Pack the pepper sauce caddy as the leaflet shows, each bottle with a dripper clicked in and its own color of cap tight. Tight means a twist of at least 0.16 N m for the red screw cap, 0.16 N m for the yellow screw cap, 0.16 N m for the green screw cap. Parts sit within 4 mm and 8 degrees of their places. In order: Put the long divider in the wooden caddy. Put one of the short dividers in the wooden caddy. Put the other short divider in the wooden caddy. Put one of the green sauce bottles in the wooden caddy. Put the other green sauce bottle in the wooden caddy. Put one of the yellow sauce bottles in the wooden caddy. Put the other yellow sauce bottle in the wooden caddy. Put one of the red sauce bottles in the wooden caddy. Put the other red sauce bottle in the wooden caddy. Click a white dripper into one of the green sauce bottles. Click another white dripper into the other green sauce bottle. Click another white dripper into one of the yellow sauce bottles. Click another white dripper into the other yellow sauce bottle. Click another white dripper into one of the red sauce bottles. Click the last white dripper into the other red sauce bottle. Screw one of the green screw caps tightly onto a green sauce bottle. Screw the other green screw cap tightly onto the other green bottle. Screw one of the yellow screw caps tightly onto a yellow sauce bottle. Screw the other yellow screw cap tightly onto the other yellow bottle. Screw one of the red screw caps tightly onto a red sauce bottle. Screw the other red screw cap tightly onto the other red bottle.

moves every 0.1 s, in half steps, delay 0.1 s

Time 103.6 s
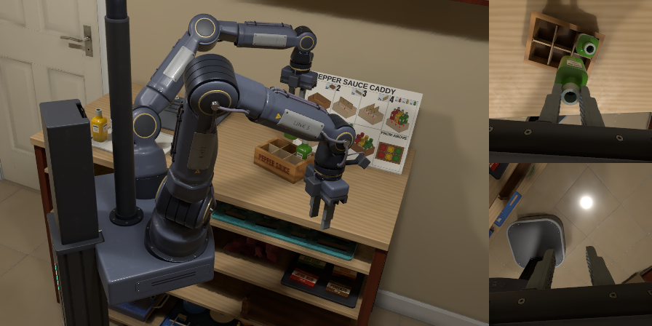C530 R557682500500600500543500410040e491591474 L555677650501600500586499450022e477616638

hold
L499498497
L506498488500502500500
L512496477500506500500
L515496472500506500500
L513496475500506500500
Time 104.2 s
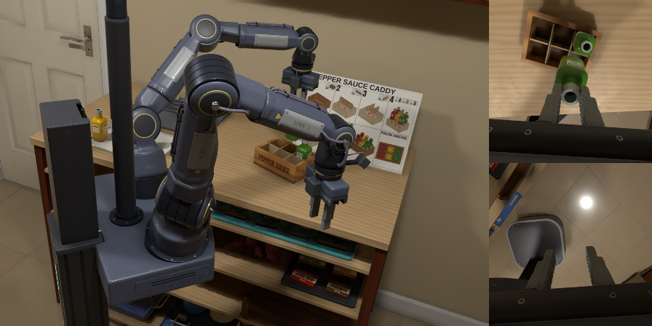C530 R557682500500600500543500410040e491591474 L556677648500600500586500448022e478616637

L508496484
hold
hold
hold
L496528498
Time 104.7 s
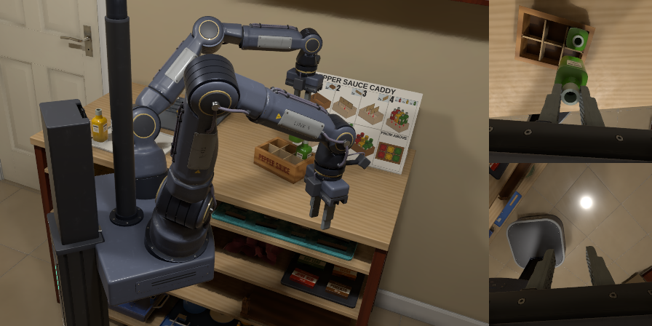C530 R557682500500600500543500410040e491591474 L558677644500600500584500446022e480616636

L497558496502500501500
L497582496
L499580497
L496568500
L496550498
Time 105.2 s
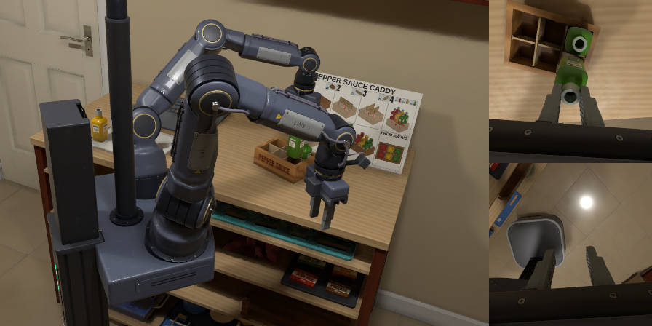C530 R557682500500600500543500410040e491591474 L558694644500600501584501446022e481619638

L498524499
hold
hold
hold
L498516499
L498536499e507520513
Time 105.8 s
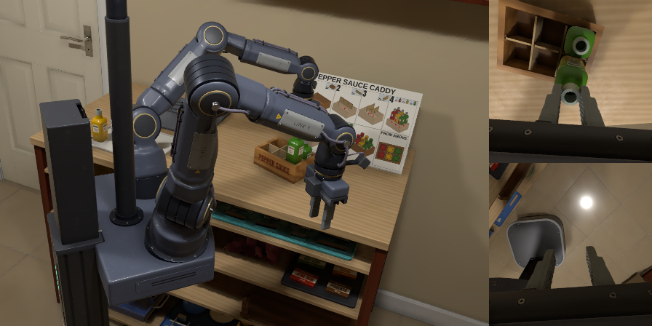C530 R557682500500600500543500410040e491591474 L558699644500600501584501446022e482621639

L497546501e509522514
L497540501
L496530498
L496522498
L498510499
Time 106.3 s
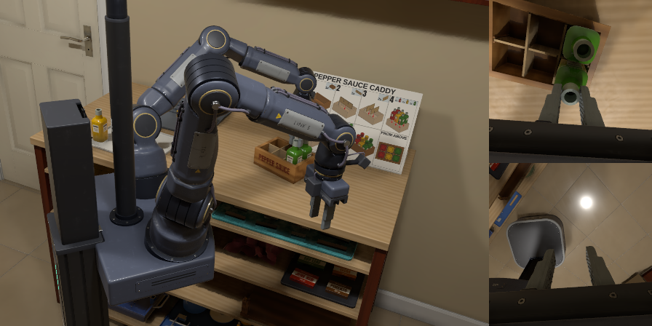C530 R557682500500600500543500410040e491591474 L558709644500600500584501446022e484625641

hold
hold
L498500499500500500518
hold
hold
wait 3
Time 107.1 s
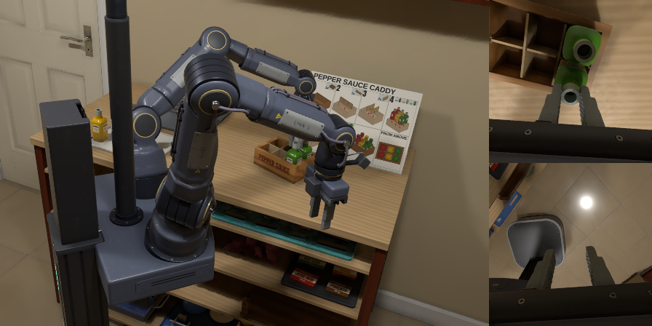C530 R557682500500600500543500410040e491590474 L558710644500600501584501446022e484625641

hold
hold
hold
hold
L497470501
L490444506500498500500
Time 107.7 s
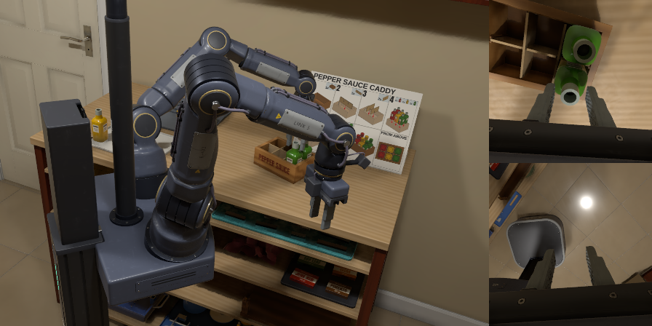C530 R557682500500600500543500410040e491591474 L558710644499600500584501446040e484626641

L457442527500488500500
L419458548500478500500
L392476565500470500500
L385486569498468499500
L383492568500468500500e409466514
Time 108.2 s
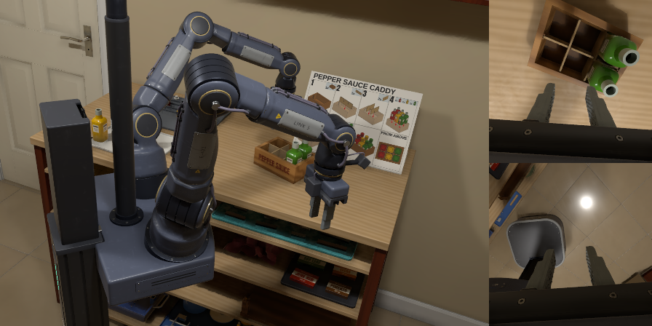C530 R557682500500600500543500410040e491591474 L542699654500600501592500461040e471615642

L384492566500468500500
L381492564500468500500
L380492561499468502500
L378492561499470502500
L379492559500470500503
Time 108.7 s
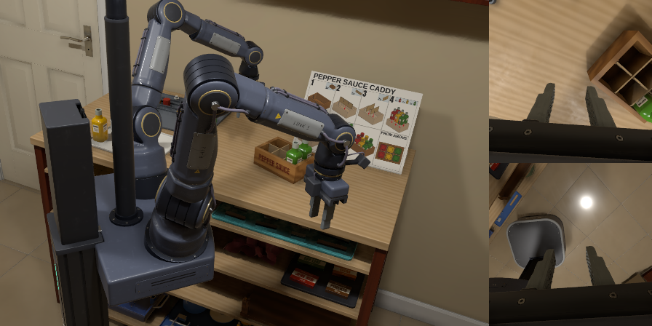C530 R557682500500600500543500410040e491591474 L512698671500600500599500488040e448606643

L379492554500470500500
L378492552500468500500
L374492552499468502500
L378492549500470500500
L375492545500470500500
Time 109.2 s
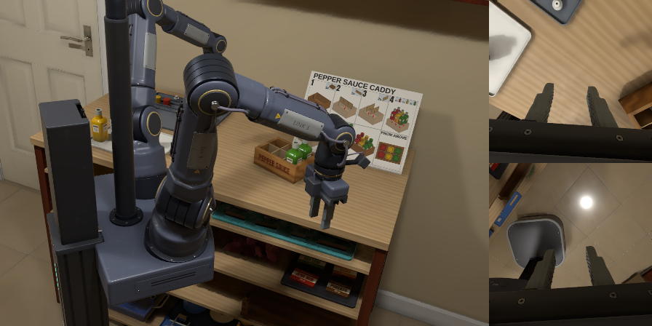C530 R557682500500600500543500410040e491591474 L481696685500600500599500515043e433600636

L371492543500468500500
L375492541499468502500
L373492540499468502500
L374490538500470500500
L369492535502468501500
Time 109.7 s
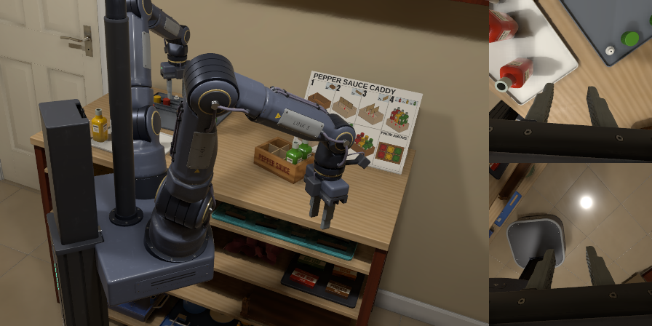C530 R557682500500600500543500410040e491591475 L448694696500600499591500542043e426598632

L371492532502468501500
L372492530500468500500e477510513
L370492529500468500500
L369492526500468500500
L372496526500468500500
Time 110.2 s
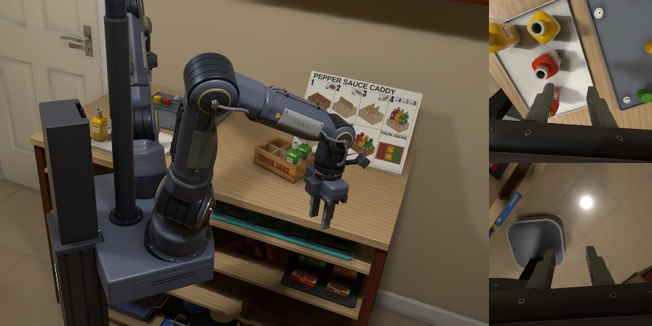C530 R557682500500600500543500410040e491590475 L415693705500600500575500566043e421600634

L382504522500470500500
L423528514501482503500
L464544504501492503500
L494534499
hold
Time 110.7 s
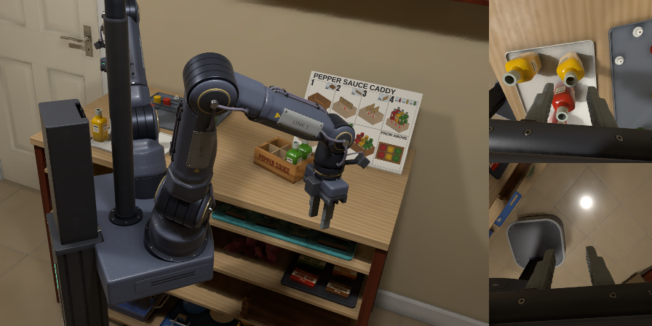C530 R557682500500600500543500410040e491590475 L395698709500600499562500578043e417606641

hold
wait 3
L501500498
L504500497
hold
hold
